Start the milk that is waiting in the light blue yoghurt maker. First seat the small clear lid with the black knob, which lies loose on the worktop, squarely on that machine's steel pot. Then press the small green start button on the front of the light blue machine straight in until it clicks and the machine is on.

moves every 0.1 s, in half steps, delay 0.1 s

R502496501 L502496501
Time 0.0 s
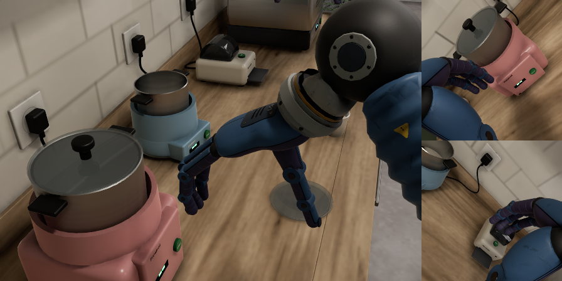C533 R552572517500600500406500534116t515473639i523611642m506611642r489611637e652565595 L509585352500600500594500466116t515527639i523389642m506389642r490388637e600611281

L507498513t500497501i500504500m500504500r500504500
R504496501 L516502529t500494502i500507500m500507500r500507500
L526510553t500491502i500510500m500510500r500510500
L535516574t500490501i500510500m500511500r500511500
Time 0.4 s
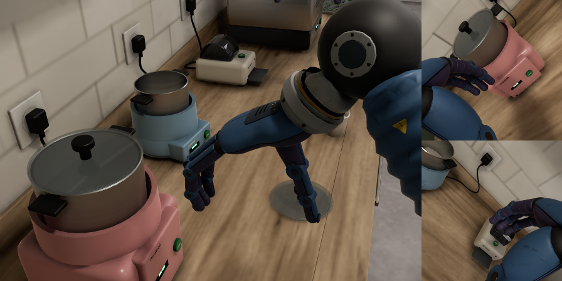C533 R552572516500600500406500534116t515473639i523611642m506611642r489611637e652565595 L511587356500600500594500466113t515523640i523395642m506394642r490394637e600611281

L539522589t500491503i500511500m500511500r500511500
L542526594t500491501i500511500m500511500r500511500
L543530596t500489500i500511500m500511500r500510500
L543532596t500488500i500511500m500511500r500511500
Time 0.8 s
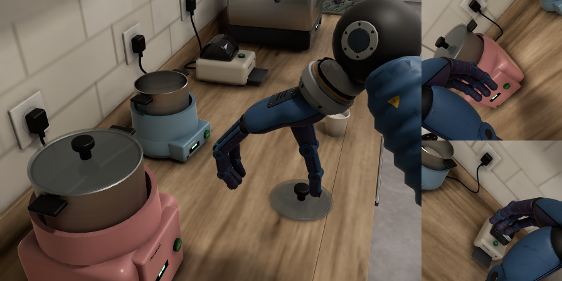C533 R552572517500600500406500534116t515473639i523611642m506611642r489611637e652565595 L519592374500600500594500466086t515510643i523409642m506408642r490408637e596614285

L542534594t499495499i500511500m500511500r500511500e470518535
L542536593t499496500i500510500m500510500r500511500e470518535
L541538591t500496498i500505500m500505500r500505500
L541542591t501493499i500503500m500503500r500503500
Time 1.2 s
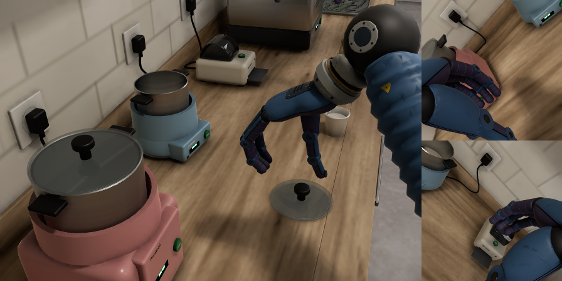C533 R552572516500600500406500534116t515473639i523611642m506611642r489611637e652565594 L527601394500600500594500466067t514504643i523422642m506422642r490422637e589617292

L539546589
L539550587t500495501
L537552581t500495501i500501500m500501500
L535552574t500499500i500501500
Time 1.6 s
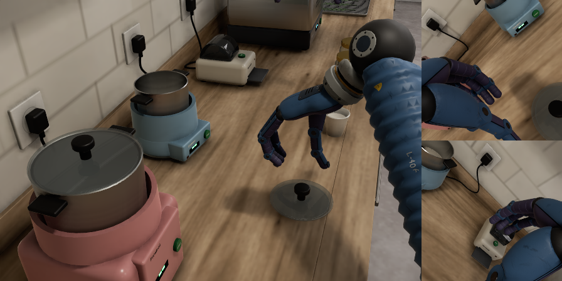C533 R552572517500600500406500534116t515473639i523611642m506611642r489611637e652565594 L535612413500600500594500466058t515497643i523424642m506423642r490423637e582623302

L527544559t500494501i500505499m500503499
L518530539t500499500i500501500m501500500
L511516520t500496501i500501500m500501500
L508504508t500501500i500497501m500499501
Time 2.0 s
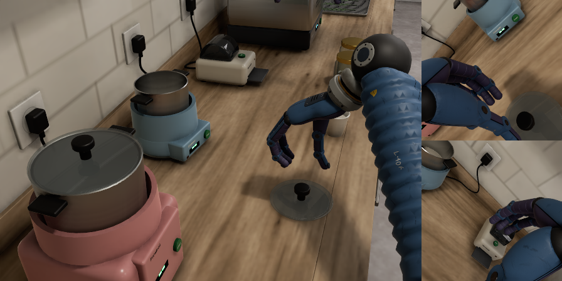C533 R552572517500600500406500534116t515473639i523611642m506611642r489611637e652565594 L539621424500600500594500466052t515493644i523426642m506425642r490423637e578629310

Li500498500
Lm500499500
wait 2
L502496501
L504492501
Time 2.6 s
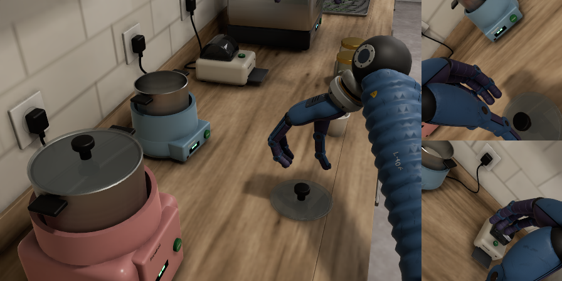C533 R552572517500600500406500534116t515473639i523611642m506611642r489611637e652565594 L540621424500600500594500466054t515493644i523424642m506424642r490423637e578630310

hold
hold
hold
L500518502t500498500i500503500m500503500r500503500
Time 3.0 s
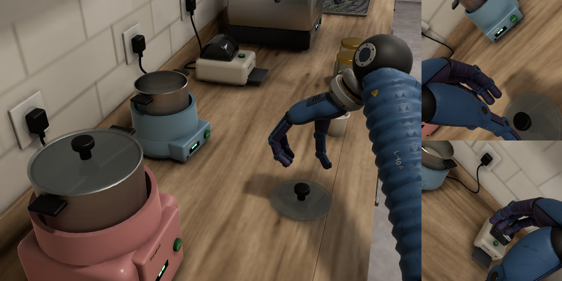C533 R552572516500600500406500534116t515473639i523611642m506611642r489611637e652565594 L540621424500600500594500466054t515493644i523424642m506424642r490423637e578629311

L500542500t500496500i500504500m500504500r500504500e515516486
L500560498r500504500
L500564498500500502500t500493501i500504500
L502556500t500499500i500501500
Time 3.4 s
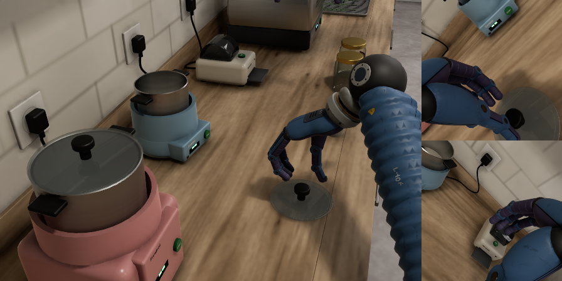C533 R552572516500600500406500534116t515473639i523611642m506611642r489611637e652564594 L539631424500600500594500466047t515490644i523428642m506428642r490427637e580632308

L502536501
L502514501i500499500
Li500499500
hold
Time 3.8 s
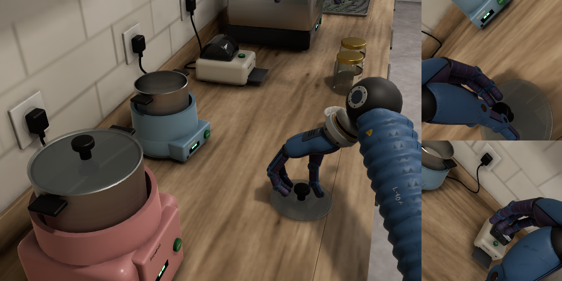C533 R552572517500600500406500534116t515473639i523611642m506611642r489611637e652565594 L539638424500600500594500466045t515489644i523429642m506428642r490427637e583636305

Lt500498500i500502500m500502500r500502500
Lt500495500i500505500m500505500r500505500
Lt500491500i500509500m500508500r500508500
Lt500495500i500505500m500505500r500505500
L502496501t500495500i500505500m500505500r500505500
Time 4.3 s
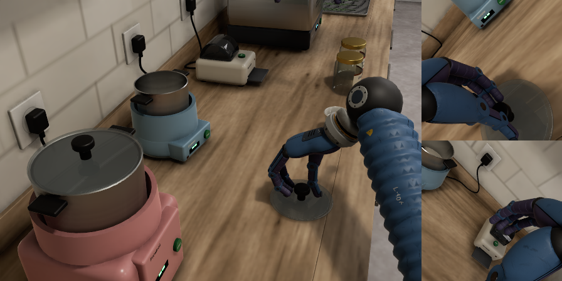C533 R552572516500600500406500534116t515473639i523611642m506611642r489611637e652565594 L539638424500600500594500466035t515484644i523433642m506433642r490432637e583636305

Lt500499500i500501500m500501500r500505500
Lt500485501i499508498m500504499r500505500
Lt501471499i498514495m500507497
Lt502463497i498518493m500509496
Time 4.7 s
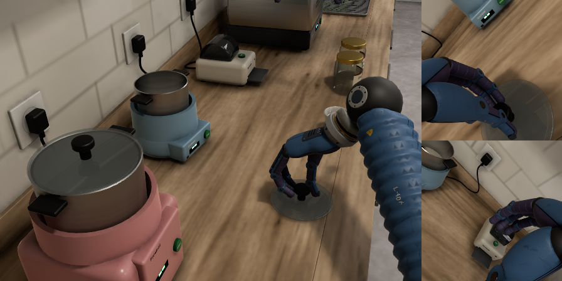C533 R552572516500600500406500534116t515473639i523611642m506611642r489611637e652565594 L539638424500600500594500466030t515480645i523436642m506435642r490439637e583636305

Lt502468497m500510496
Lt503470497m500512495r500502500
Lt503474498i497517494m500511496
Lt503476498i497516494
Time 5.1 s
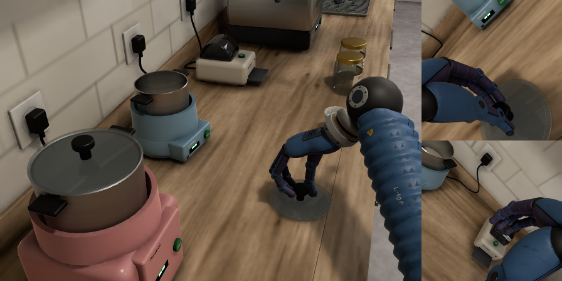C533 R552572516500600500406500534116t515473639i523611642m506611642r489611637e652565594 L539638424499600500594501466026t514476645i524436642m506435642r490441637e583636305

L502494501t503478499i498515495m500510497
L502476501t503478499i498514495
L499454504t503479499
L491426513m499509496
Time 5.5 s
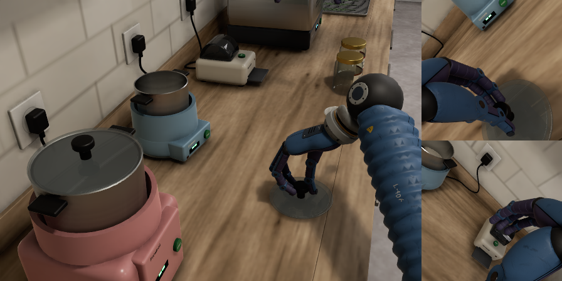C533 R552572516500600500406500534116t515473639i523611642m506611642r489611637e652565594 L539635424500600500594500466026t514476645i524436642m506435643r490442637e583635305

L479408522t503480499i498513496
L463404532t503481499
L453410543e451462568
R502498501 L442418550500500502500
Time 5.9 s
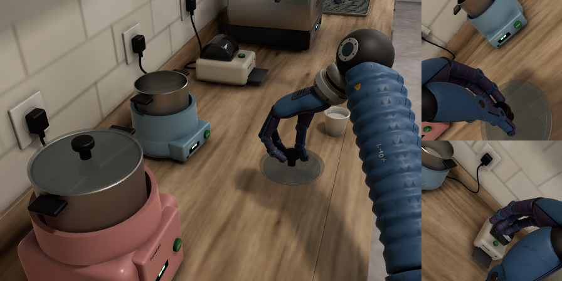C533 R552572517500600500406500534116t515473639i523611642m506611642r489611637e652564594 L533617429500600500594500466026t515477645i523436643m505435643r490442637e575629315

L436424555
L432434558t501483500i498513496m500508497
L429440561499500504500t501484500i498512496
L425448564m501507497
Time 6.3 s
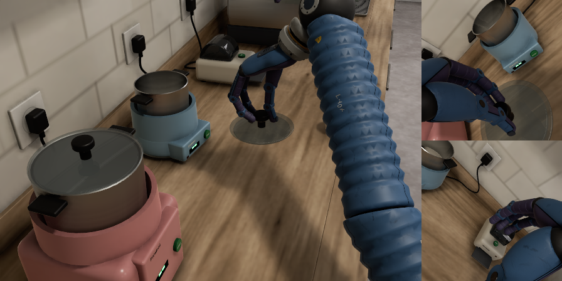C533 R552572517500600500406500534116t515473639i523611642m506611642r489611637e652565594 L518603441500600500594500466026t516477645i523436643m505435643r490442637e565621332

L424452567
L422460567t501482499i499513496e475466581
L420466568e480466577
L418472568501500504500
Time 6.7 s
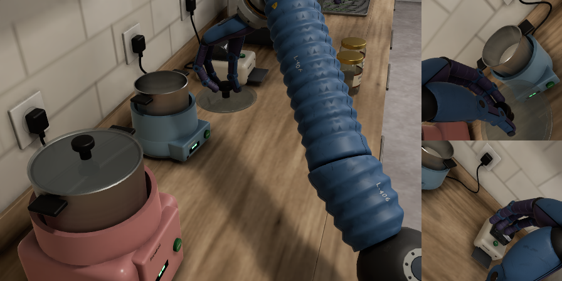C533 R552572517500600500406500534116t515473639i523611642m506611642r489611637e652565594 L501594455499600500594501466027t515477645i523436643m506435643r490442637e559613350

L416478569
L416486569t502484500i498512496
L416492569503500503500t502485500i498511496
L420496566t502486500
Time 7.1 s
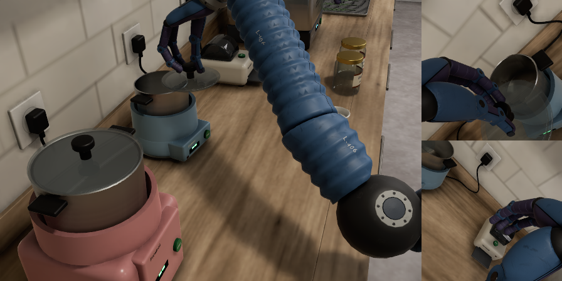C533 R552572517500600500406500534116t515473639i523611642m506611642r489611637e652564594 L483590470499600500594501466027t515477645i524436643m506435643r490442637e556605368

L426502560501500504500t501487500e500474582
L445502545e502476564
L466502527
L484500510t502485500
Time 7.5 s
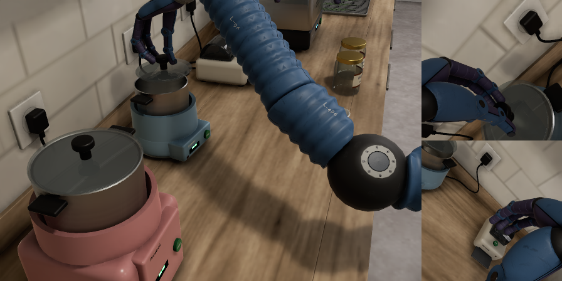C533 R552572517500600500406500534116t515473639i523611642m506611642r489611637e652564594 L469591482498600500594502466027t515478645i523436642m506435642r490442637e555599385

hold
Lt502484500
L501498498
L501500498
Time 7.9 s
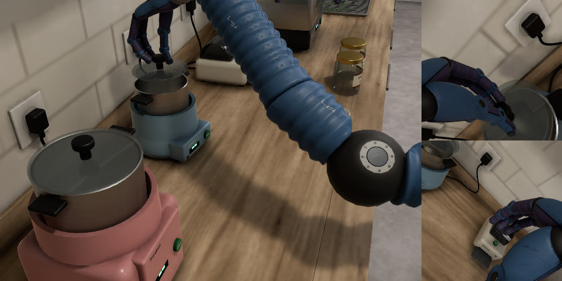C533 R552572517500600500406500534116t515473639i523611642m506611642r489611637e652564594 L467591483497600501594503466027t516477645i523436642m506435642r490442637e555598387

L503506495502500501500
L502512491
L501514489
L502512491502500500500
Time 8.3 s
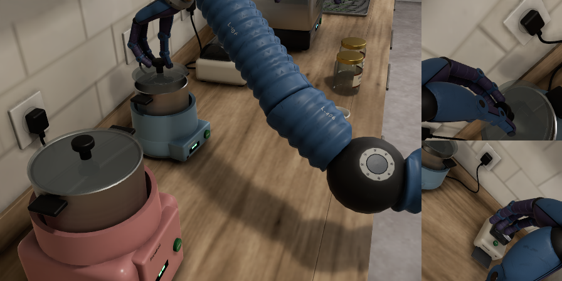C533 R552572517500600500406500534116t515473639i523611642m506611642r489611637e652565594 L467594482496600502594504466027t516477645i523436642m506435642r490442637e555600385

L503514495
L503514497
L502512500
L502508500t501488500i499509497m500506498
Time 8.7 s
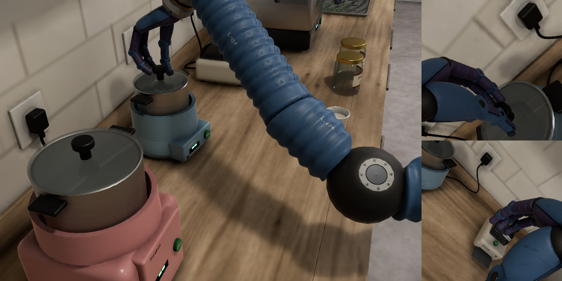C533 R552572517500600500406500534116t515473639i523611642m506611642r489611637e652564594 L467597481497600502594504466027t516477645i523436642m506435642r490442637e555603383

Lt500496500i499503499m500502499
Lt500501500i500499500m500499500
Lr500499500
Lt500501500i500499500m500499500r500498500
Lm500499500
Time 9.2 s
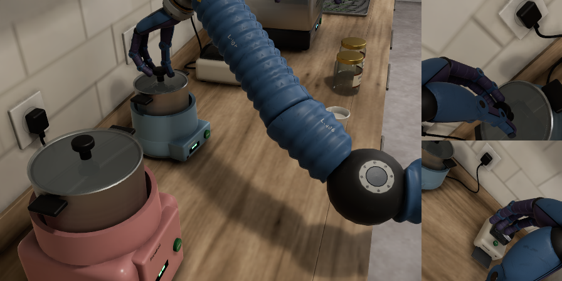C533 R552572517500600500406500534116t515473639i523611642m506611642r489611637e652565594 L467598481497600502594504466031t515480645i524434643m506434643r490441637e555604383

Lt500503500i500497500m500497500r500496500
Lt500508500i500493500m500493500r500491500
Lt500511499i499492499m500493499r500488500
Lt500507500i499497500m500496500
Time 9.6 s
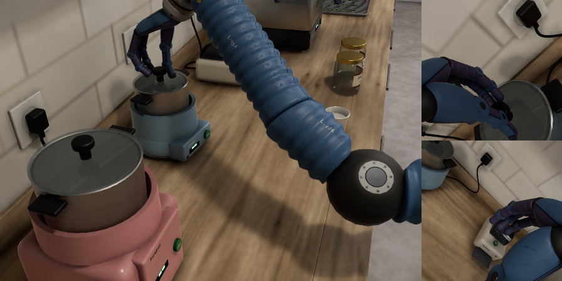C533 R552572517500600500406500534116t515473639i523611642m506611642r489611637e652565594 L467599481497600502594504466041t515485645i524429643m506428643r490434637e555604383

Lm500501500
Li500502500
hold
hold
L503478497
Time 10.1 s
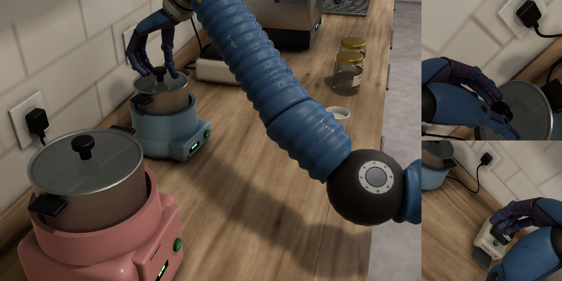C533 R552572517500600500406500534116t515473639i523611642m506611642r489611637e652564594 L467599481497600502594504466047t515490645i523428642m506428642r490427637e555604383

L509460494
L535452483
L562460468500500502500
L584478456501502504500e501522432
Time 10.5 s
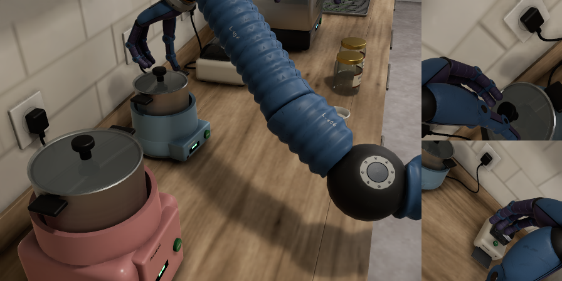C533 R552572517500600500406500534116t515473639i523611642m506611642r489611637e652564594 L470592480497600502594504466046t515490645i523428642m506428642r490427637e555602382

L594494449504504507500
L598506446505506511500
L598514448507506513500
L595530453508508515500
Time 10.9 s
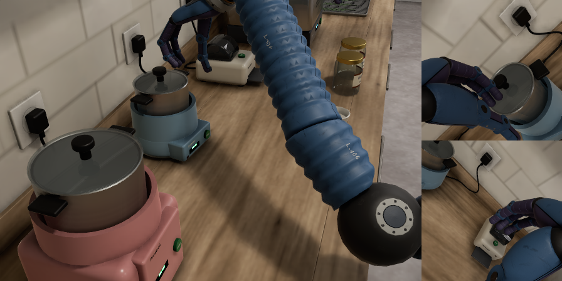C533 R552572517500600500406500534116t515473639i523611642m506611642r489611637e652565594 L488591470490599505592511464046t515490645i523428642m506428642r490427637e556609364

L591546459508508516500e524562409
L580566467509508518500
L568582475509510518500
L553596482506510517500
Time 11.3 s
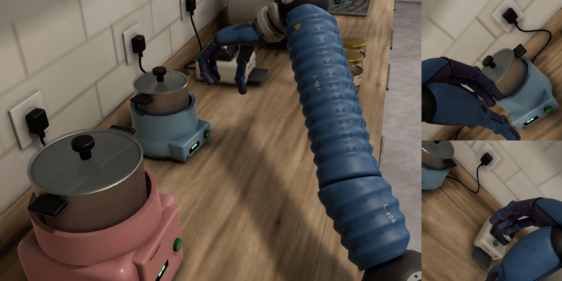C533 R552572517500600500406500534116t515473639i523611642m506611642r489611637e652565594 L506600462477597512588526460046t515490645i523428642m506428642r490427637e561622344

L540598488506508517500
L533594494506506515500e538562445
L530586495505506511500
L524564496504504507500
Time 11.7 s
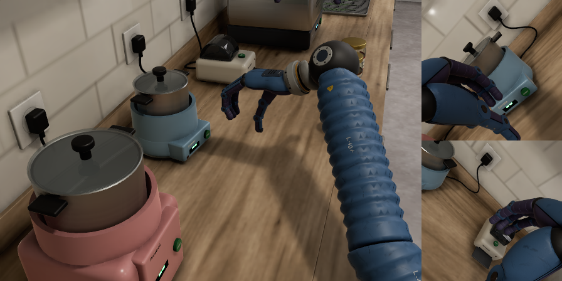C533 R552572517500600500406500534116t515473639i523611642m506611642r489611637e652565594 L515621459466592518581539457046t515490645i523428642m506428642r490427637e569637330

L516540498503502503500
L508516500
L504502501
hold
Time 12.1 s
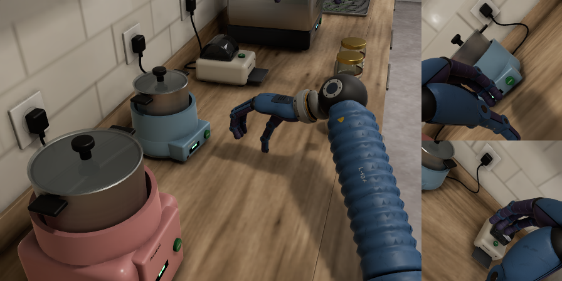C533 R552572517500600500406500534116t515473639i523611642m506611642r489611637e652565594 L518631458463590521579543456046t515490645i523428642m506428642r490427637e574643325

hold
Lt505497500i501495501m500499500
Lt536480498i502472501m500484505r499494502
Lt560450482i503449495m499449504r498472504
Lt557425461i503425473m498421489r496441497
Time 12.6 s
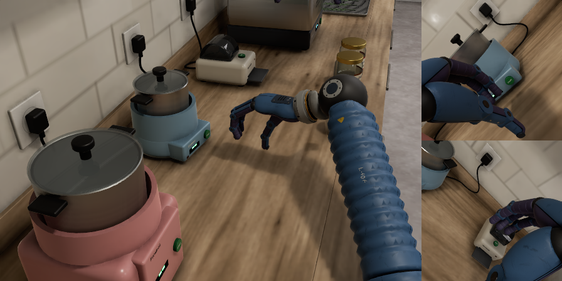C533 R552572517500600500406500534116t515473639i523611642m506611642r489611637e652565594 L518631458463590521579543456049t538479645i524411644m506418646r489424639e574643325

Lt519417446m498423473r493424476
Lt495441456i500470480m499452473r494442472
Lt485470477i500488489m499481484
Lt491492496i501496496m500497497r499493494
